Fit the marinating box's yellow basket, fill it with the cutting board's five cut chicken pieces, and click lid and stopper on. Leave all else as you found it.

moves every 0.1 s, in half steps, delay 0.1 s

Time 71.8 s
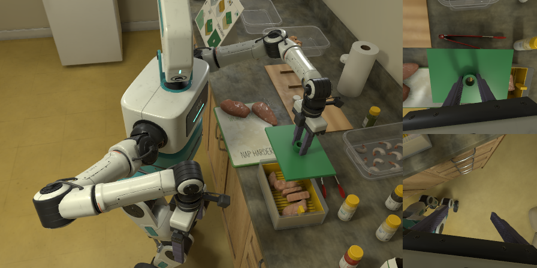C545 R495720371500600500466500406128e421667362 L588725457499600501532501405039e570664532

L482500425499502499500
L487500445
L494500472
hold
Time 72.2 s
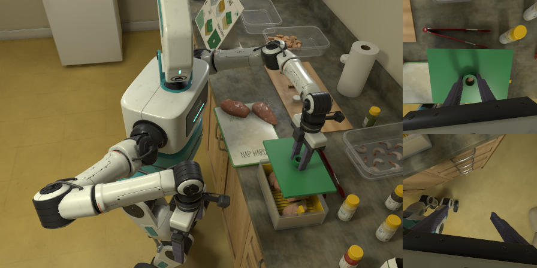C545 R495720371500600500466500406128e421667362 L584725442500600501531501405039e566665515

hold
L501498501
L499498496
L492500480
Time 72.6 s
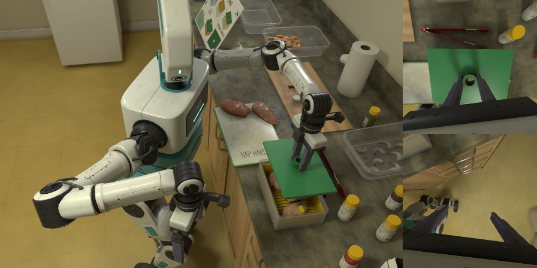C545 R495720371500600500466500406128e421667362 L584725442500600500531500405039e566665515

L486504463
L482506453500502500500
L482508453
L487516467
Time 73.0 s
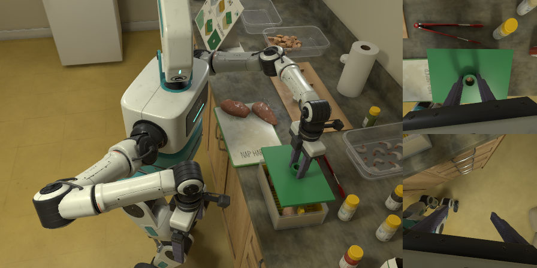C545 R495720371500600500466500406128e421667362 L581726434500600501530501405039e563666507

L493522482
L497524492e500506497
L500526497e503506503
L500526500e504508507
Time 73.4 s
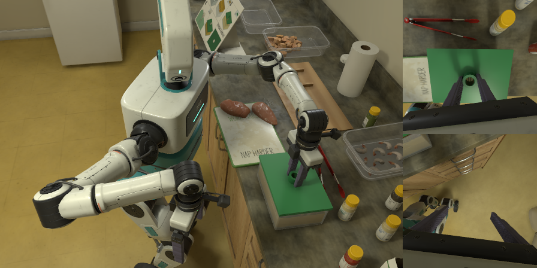C545 R495720371500600500466500406128e421667362 L580731430500600500530500405039e562668503

L500524500
L500522500
L500524500
L500534500500500500500
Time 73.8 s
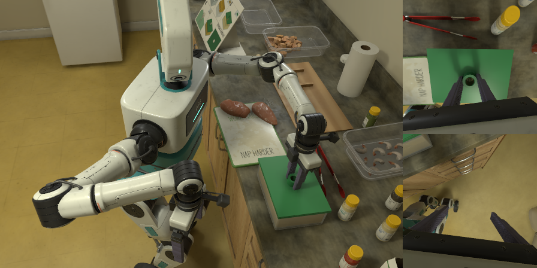C545 R494720371500600500466500406128e421667362 L580734430500600500530500405039e563670503

L500542500
hold
hold
hold
L501528499
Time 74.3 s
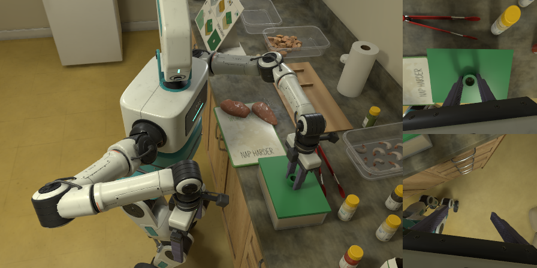C545 R494720372500600500466500406128e421667362 L580734431500600500530500405039e563670503

L501516499
L501502499
L501490499
L501488499
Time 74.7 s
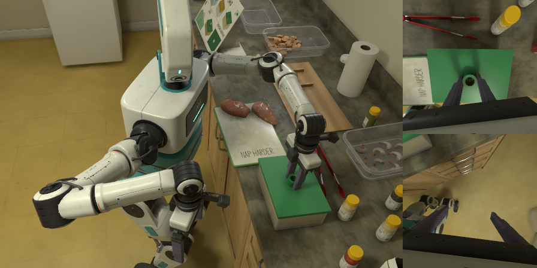C545 R495720371500600500466500406128e421667362 L580734430500600500530500405039e563670504

hold
hold
hold
hold
L499498501
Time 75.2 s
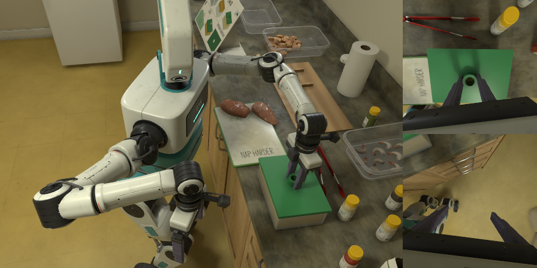C545 R495720371500600500466500406128e421667362 L580734430500600500530500405039e563670503

L499502501500500500531
L500502500
hold
hold
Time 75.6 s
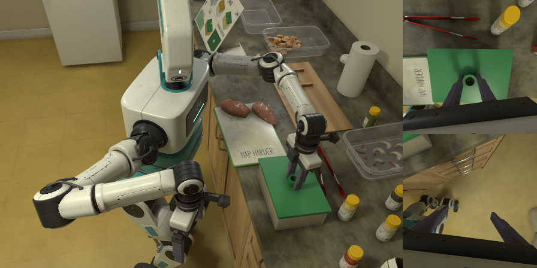C545 R495720371500600500466500406128e421667362 L580734430500600500530500405051e563670503

hold
hold
L499498501
L499480501
L501458504500500500490
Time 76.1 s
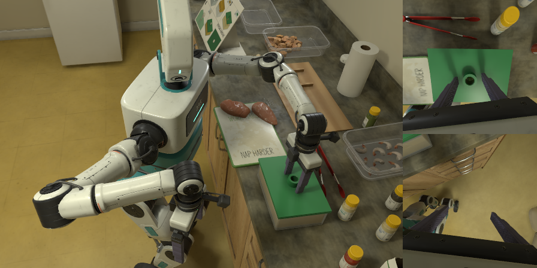C545 R495720371500600500466500406128e421667362 L580733430500600500530500405070e563670503

L506446525
L513446552499498501500
L519462579497490503500
L522482596497484506500
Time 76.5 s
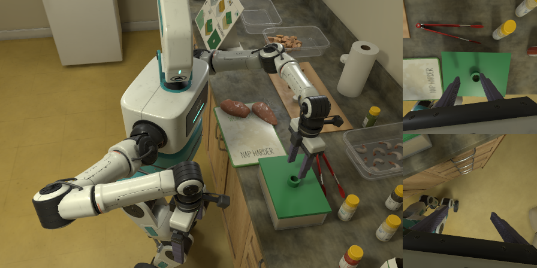C545 R495720371500600500466500406128e421667362 L582722438500600499532499405060e563665509

L522496602497484508500
L522500602497486508500e518498603
L524502603499488507500
L525502602497488506500
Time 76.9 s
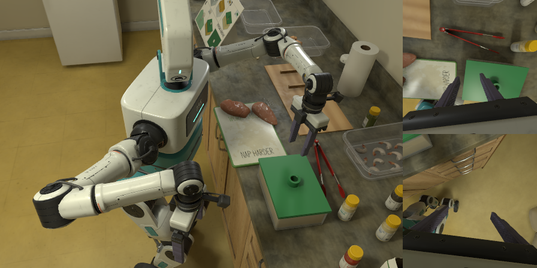C545 R495720371500600500466500406128e421667362 L587721460495600496543498410060e569663532

L525504602497486506500
L524504603499486507500
L522502602499488507500
L524502601500488506500e481512581
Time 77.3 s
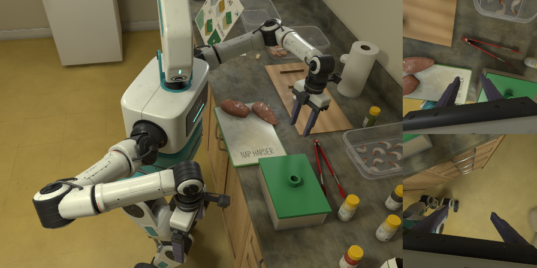C545 R495720371500600500466500406128e421667362 L592721483492599492551497414060e569666554

L525502602499488504500e477510576
L524502601497488506500
L524502601497488506500
L525502602500488506500
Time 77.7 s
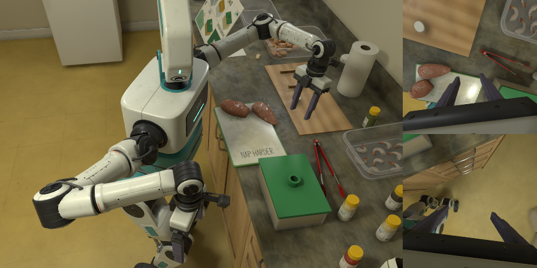C545 R495720371500600500466500406128e421667362 L597722505489599489559498420060e564670572

L525500602499486504500
L524502601497486506500
L522502602497488506500e470510544
L525502602499488504500
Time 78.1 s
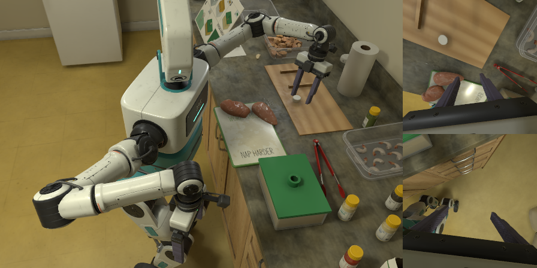C545 R495720371500600500466500406128e421667362 L603722528486598485567498426060e558675585

L525506599499486504500
L524514598499484507500
L522524591497488506500
L518536578500492503500
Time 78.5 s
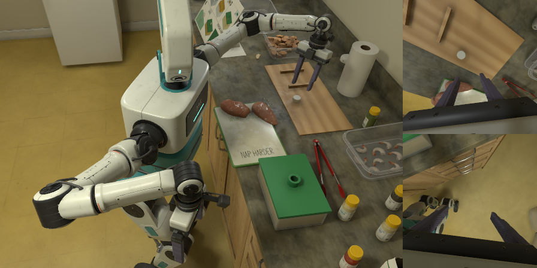C545 R495720371500600500466500406128e421667362 L608724550483597481575500434060e553677592

L511544551
L507544524500498500500
L503528508
hold
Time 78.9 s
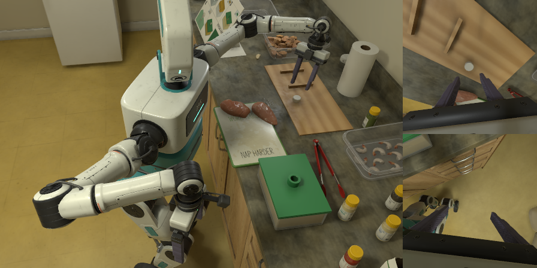C545 R495720371500600500466500406128e421667362 L610733559483596479577500436060e551681595

hold
hold
hold
L501520499
L501540499
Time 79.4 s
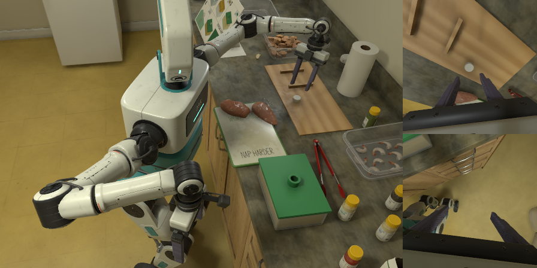C545 R495720371500600500466500406128e421667362 L610734559483596480577500436060e551682595

L501556499
L500560500
L500554500
L500542500500500500460
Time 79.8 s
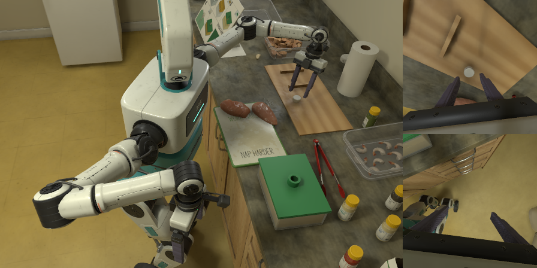C545 R495720371500600500466500406128e421667362 L610745559483596480577500436060e550685596

L500524500500500500460
L500510500501500499460
L500502500
L500500500500500500460
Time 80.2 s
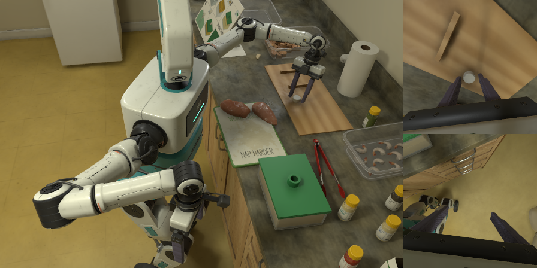C545 R495720371500600500466500406128e421667362 L610751559483597480576500436042e550687596

hold
hold
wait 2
L500476500e503486497
L500450500
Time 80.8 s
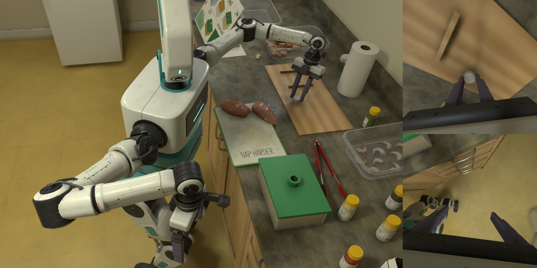C545 R495720371500600500466500406128e421667362 L610751559483597480576500436035e550687596

L500424500
L500410497
L497404480
L490412459
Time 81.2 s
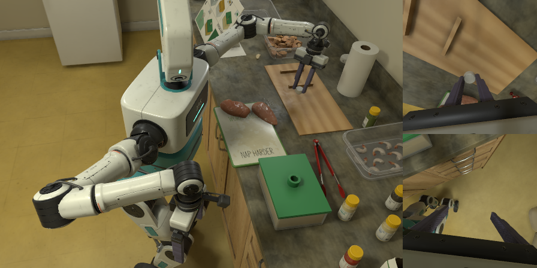C545 R495720371500600500466500406128e421667362 L610735559484597480577499436034e551682595

L483434432
L479458411e516474476
L476478399
L475490395
